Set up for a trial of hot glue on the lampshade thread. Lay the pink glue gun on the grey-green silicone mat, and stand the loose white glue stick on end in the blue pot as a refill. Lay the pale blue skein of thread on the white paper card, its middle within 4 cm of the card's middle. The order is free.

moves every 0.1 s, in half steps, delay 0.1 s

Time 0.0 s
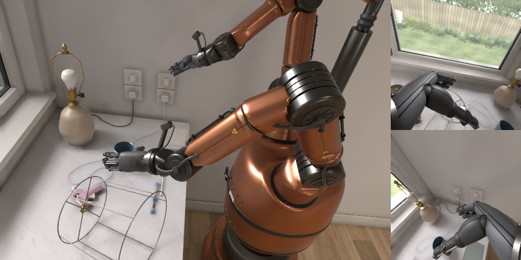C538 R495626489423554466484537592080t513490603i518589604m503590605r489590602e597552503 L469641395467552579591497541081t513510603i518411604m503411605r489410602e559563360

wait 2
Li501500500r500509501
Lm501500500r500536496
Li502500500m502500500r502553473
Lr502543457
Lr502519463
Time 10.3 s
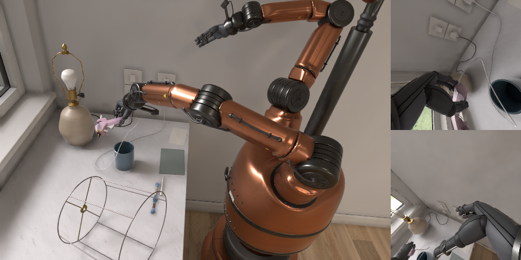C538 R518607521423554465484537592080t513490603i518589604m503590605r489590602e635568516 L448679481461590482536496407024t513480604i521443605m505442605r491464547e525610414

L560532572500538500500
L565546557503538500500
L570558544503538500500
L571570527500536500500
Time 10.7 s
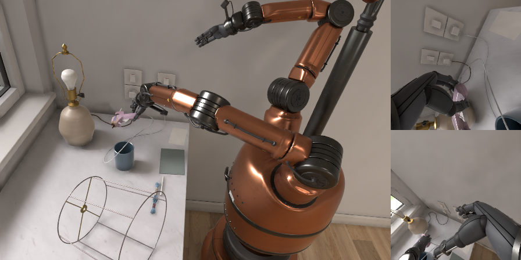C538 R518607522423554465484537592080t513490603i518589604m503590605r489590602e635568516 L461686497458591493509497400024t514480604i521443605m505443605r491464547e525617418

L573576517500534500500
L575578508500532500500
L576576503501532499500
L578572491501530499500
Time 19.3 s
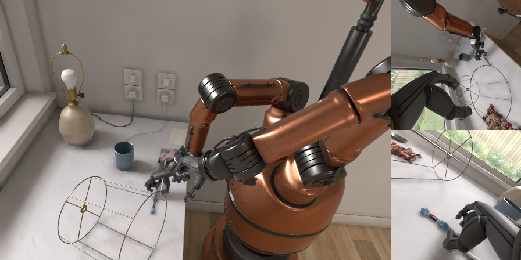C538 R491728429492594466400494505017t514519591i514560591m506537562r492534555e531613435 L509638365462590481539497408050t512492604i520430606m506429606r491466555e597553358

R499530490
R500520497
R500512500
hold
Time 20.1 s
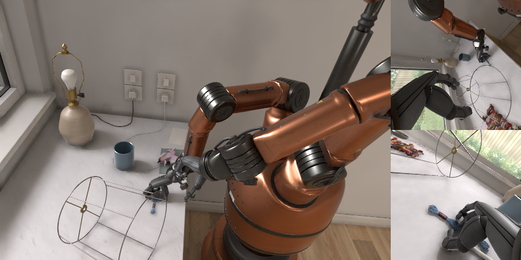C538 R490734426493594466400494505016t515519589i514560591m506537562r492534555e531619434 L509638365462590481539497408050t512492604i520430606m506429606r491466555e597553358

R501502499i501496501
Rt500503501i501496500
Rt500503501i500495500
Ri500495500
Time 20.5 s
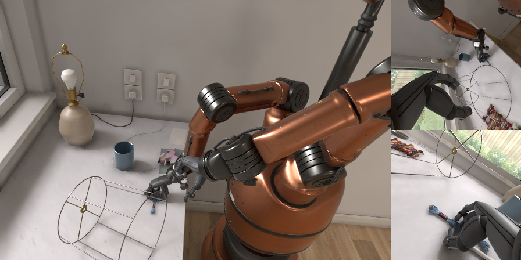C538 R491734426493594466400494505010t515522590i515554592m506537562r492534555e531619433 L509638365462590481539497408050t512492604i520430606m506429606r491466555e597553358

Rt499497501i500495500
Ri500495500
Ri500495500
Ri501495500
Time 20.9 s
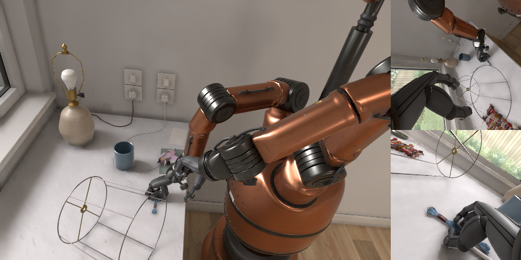C538 R490734426492594466400494505007t515522590i515548592m506537562r492534555e531619433 L509638365462590481539497408050t512492604i520430606m506429606r491466555e597553358

Ri501495500
Rt499500500i500499499
Rt500503500i500498498m500500498r500500498
Rm500500497
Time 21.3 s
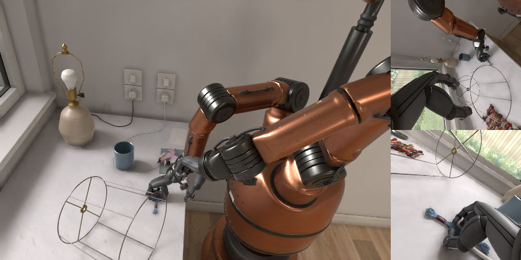C538 R490734426492594466400494505006t515522589i516546592m506537562r492534555e531619433 L509638365462590481539497408050t512492604i520430606m506429606r491466555e597553358

R501502501t500504500i501496498r500500497
Rm500500497
R501494501r500500498
R501482501m500500497r500500498
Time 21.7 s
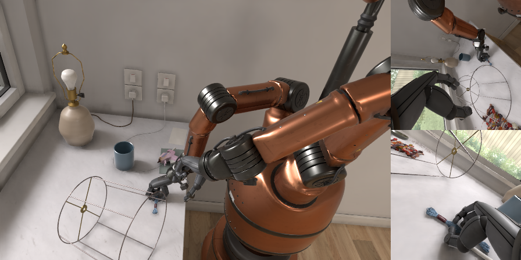C538 R490734426492594466400494505004t515525590i516546592m506537558r492534552e531619433 L509638365462590481539497408050t512492604i520430606m506429606r491466555e597553358

R500466500r500500498
R500454500t499500499i500497499m500500498
R501456501i500498499r499501499
R500466500m500500501
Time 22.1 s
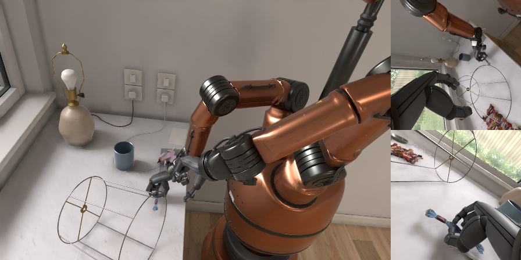C538 R491726426492594466400494505004t515524590i516545592m506537556r492534550e532613434 L509638365462590481539497408050t512492604i520430606m506429606r491466555e597553358

R500482500t500500499r500501500
Rr500500501
hold
hold
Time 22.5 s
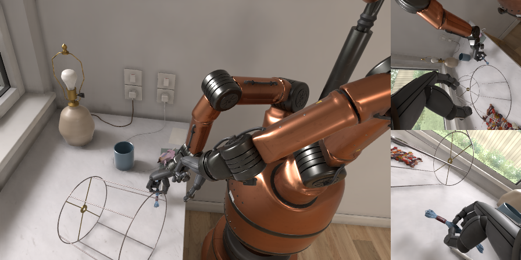C538 R491723426492594466400494505005t515524590i516545592m506537557r492535550e533608434 L509638365462590481539497408050t512492604i520430606m506429606r491466555e597553358

hold
R500484506
R502470517500502500500
R508468544500504500500e499470520
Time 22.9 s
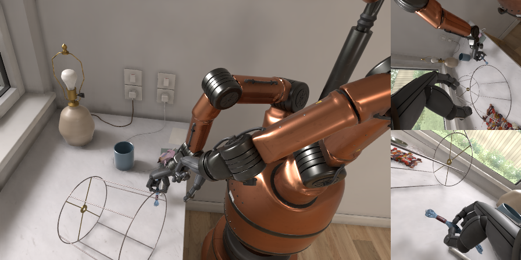C538 R490721427492594466400494505005t515524590i516545592m506537557r491535550e533607435 L509638365462591481539497408050t512492604i520430606m506429606r491466555e597553358

R514474571500504500500e491474532
R519482591500506500500
R520488601500506500500
R519492604500506500500
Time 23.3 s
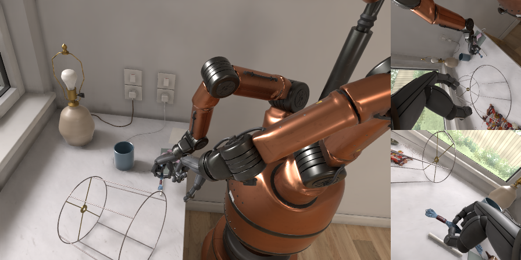C538 R493716443491594467401493509005t515524590i516545592m506537557r491535550e531602442 L509638365462590481539497408050t512492604i520430606m506429606r491466555e597553358

R521494603499506499500e477502564
R521496603500506500500
R521496603500506500500
R519498604500506500500e484508574
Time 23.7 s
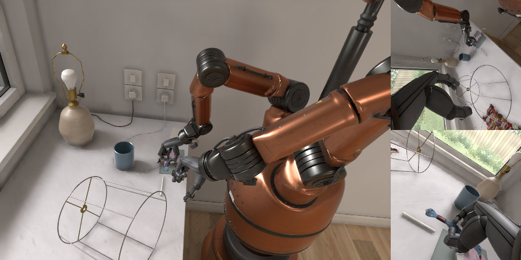C538 R498715465489594467401493514005t515524590i516545592m506537557r491535550e526602456 L509638365462590481539497408050t512492604i520430606m506429606r491466555e597553358

R519500604500506500500e487512572
R521502603500506500500e490514572
R519502604500506500500e493516572
R519502604500506500500e497516573
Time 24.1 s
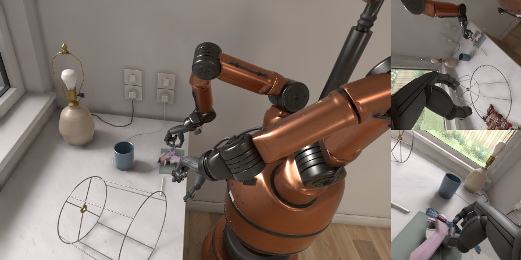C538 R501715488488594467402494518005t515524590i516545592m506537557r491535550e523604472 L509638365462590481539497408050t512492604i520430606m506429606r491466555e597553358

R519504604500506500500e500518571
R521506603500508500500
R520510601500508500500
R518520600500506500500e507536567
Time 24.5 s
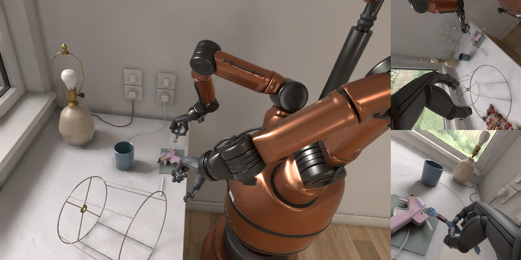C538 R505716510486594468403494523005t515524590i516545592m506537557r491535550e523608488 L509638365462591481539497408050t512492604i520430606m506429606r491466555e597553358

R517536590501504499500
R512556557501504499500
R506570524
R501560504t500502499
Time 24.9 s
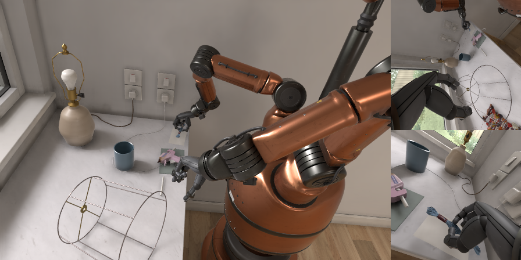C538 R508726526486594468404494526005t515524590i516545592m506537557r491535550e525618501 L509638365462590481539497408050t512492604i520430606m506429606r491466555e597553358

R500540500t500501500
R500518500e499522499
hold
hold
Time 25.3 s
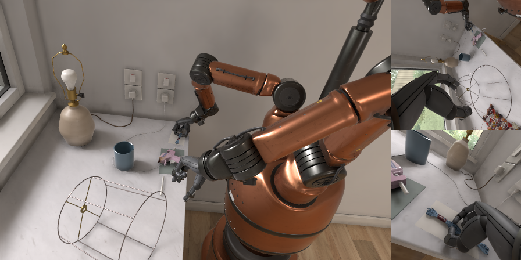C538 R508733526486594469404494526005t515524590i516546592m506537557r491535550e525627503 L509638365462590481539497408050t512492604i520430606m506429606r491466555e597552358

hold
Ri500499499
Ri500499500
Rt500499500i500501500
Rt500496501i500503500
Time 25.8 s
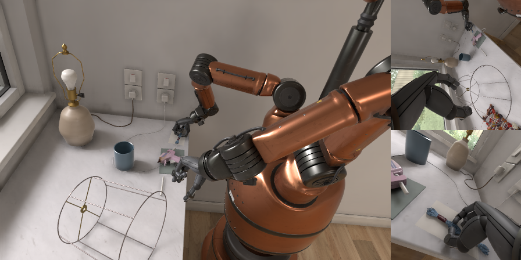C538 R508733526486594469404494526005t515524590i516546592m506537557r491535550e525627503 L509638365462590481539497408050t512492604i520430606m506429606r491466555e597552358

Rt499494501i499505500
Rt499493501i498513500m500500502r500500502
Rt499499500m500500504r500499503
Rm500500504r500499504
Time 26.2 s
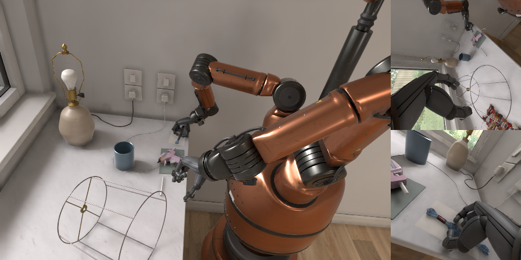C538 R508733526486594469404494526014t514518591i515552592m506537557r491535551e525627503 L509638365462590481539497408050t512492604i520430606m506429606r491466555e597552358

Rm500500503
R500486500
R500468497
R498448486500498500500r500500501
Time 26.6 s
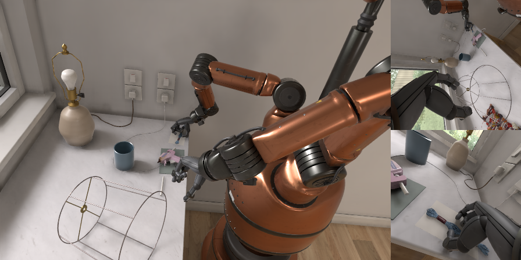C538 R508732526486594469404494526016t514519591i514560592m506537562r491533555e525626503 L509638365462590481539497408050t512492604i520430606m506429606r491466555e597552358

R496434469499496501500e496438469
R490436444499494499500
R484448423499490499500
R481462409499488499500m500500501
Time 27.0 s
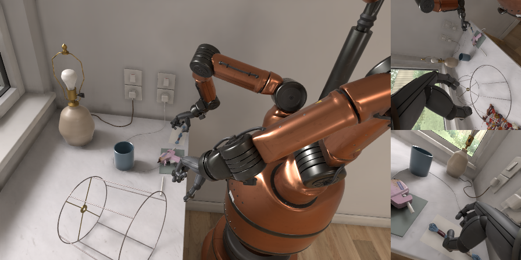C538 R507720519487594468403494524016t514519591i514560592m506537562r491533556e524614496 L509638365462590481539497408050t512492604i520430606m506429606r491466555e597553358

R480472404499488499500e497460432
R479480403497488497500e499468431
R480484401497488497500e502470431
R480486401499490499500e506472432
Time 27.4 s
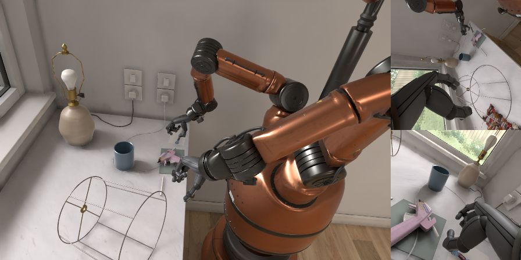C538 R503713499491594466401496515016t514519591i514560592m506537563r491533556e524604482 L509638365462590481539497408050t512492604i520430606m506429606r491466555e597553358

R480490401499490499500e509476432
R480498401499488499500e509486435
R482508403499488499500e506496438
R484528417499492499500e500518446
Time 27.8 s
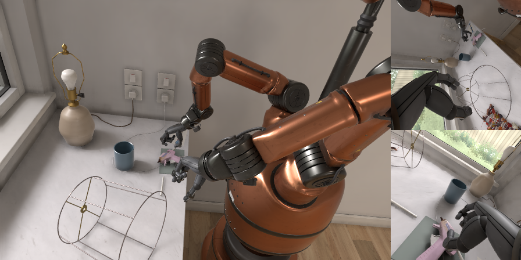C538 R499711478495593465400497507016t514519591i514560592m506537563r491533556e525599468 L509638365462590481539497408050t512492604i520430606m506429606r491466555e597553358

R487546439499494499500e492540459
R493548463
R498536483
R500520494
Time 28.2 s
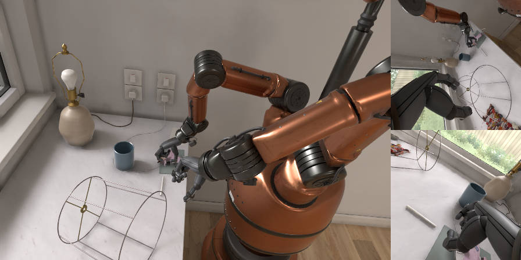C538 R497719464498593464400499502016t514519591i514560592m506537563r491533556e524606459 L509638365462590481539497408050t512492604i520430606m506429606r491466555e597552358

R500506500
hold
hold
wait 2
R499506490t500501499i500499499
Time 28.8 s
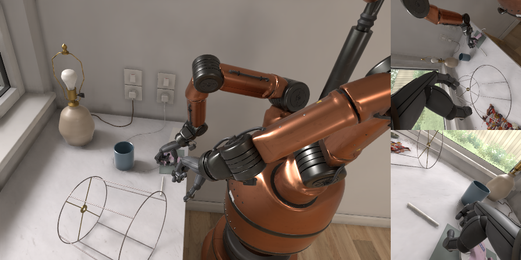C538 R497722463498593464400498502016t514519591i514560592m506537563r491533556e523609459 L509638365462590481539497408050t512492604i520430606m506429606r491466555e597553358

R498516480t501503499i501497499m500500498r500500498
R497528467t500501500i500499500m499500500r500501500
R496538460t500503499i500497499m500500499r500500499
R499540466t500503499i500497499m500500497r500500498
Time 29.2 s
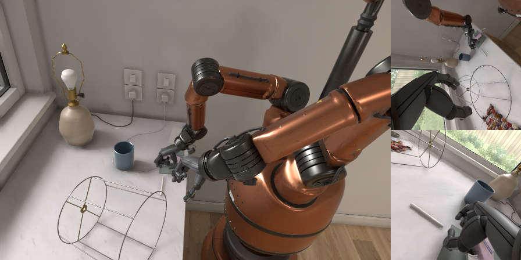C538 R496725459498593464400498502014t514521590i514558591m505537562r491534555e523612456 L509638365462590481539497408050t512492604i520430606m506429606r491466555e597553358

R498538477t500499500i500499500m500500501r500500501e501536475
R498528489t500501500i500498500m500500501r501500500e501530483
R499518496t500499501i500500501m500500502r500500501e499520496
R500508500t500503500i500497500m500500499r500500499e499508501
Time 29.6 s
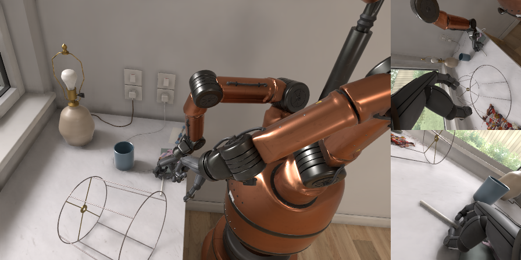C538 R496733454498593464400499502011t514522590i514556591m505536562r492534555e523619452 L509638365462591481539497408050t512492604i520430606m506429606r491466555e597553358

Rt500501500i500499500m500500501r500500501e500504500
Rt500503500i500497499m500500499r500500499
R500504500t500503500i500497499m500500497r500500497
Rt500503500m500500497r500500497
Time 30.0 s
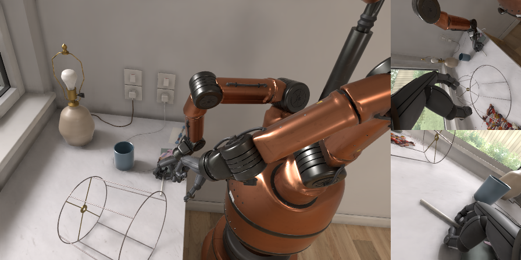C538 R496734454498593464400498503009t515524589i515554591m505536562r492534555e523620452 L509638365462590481539497408050t512492604i520430606m506429606r491466555e597553358

Rt500503500i500498499m500500497r500500498
R500500500i500498500m500500497r500500498
Rt500502501r500500498
Rt500502500i500498500m500500498r500500498
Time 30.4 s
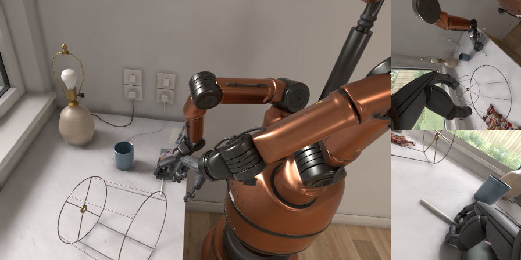C538 R496734454498593464400498503003t515527589i515550590m505536557r492534551e523620452 L509638365462590481539497408050t512492604i520430606m506429606r491466555e597553358

Rt500502500i500498500m500501498r500501498
Rt500502500i500498500
Rt500502500i500498500
Rt499502500i500498500m500500499r500501499
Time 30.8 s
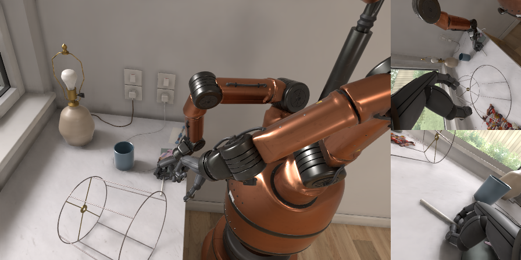C538 R496734454498593464400498503001t515529589i515548590m505537555r492535549e523620452 L509638365462590481539497408050t512492604i520430606m506429606r491466555e597553358

Rt499502500
Rt500502500i500498500
Rt500502500
Rt500503500i500498499
Rt500501500i500499500m500500501r500500501
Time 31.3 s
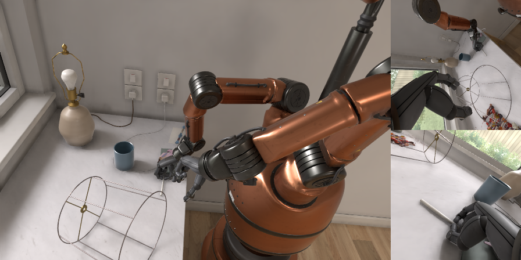C538 R496734454498593464400498503000t515531589i516547591m505537554r492536548e523620452 L509638365462590481539497408050t512492604i520430606m506429606r491466555e597553358

R500492500t500502500i500498500
R500480500
R500466500t500501500m500500501
R500456500t500502500m500500502r500499501
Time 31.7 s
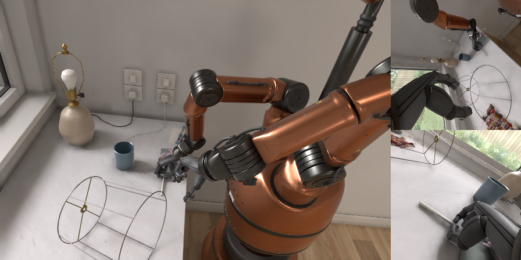C538 R496731454498593464400498503000t515531590i516547591m505537555r492536549e523618452 L509638365462591481539497408050t512492604i520430606m506429606r491466555e597553358

R501456501
R500466500t500502499r500499501
R500482500r500500501
hold
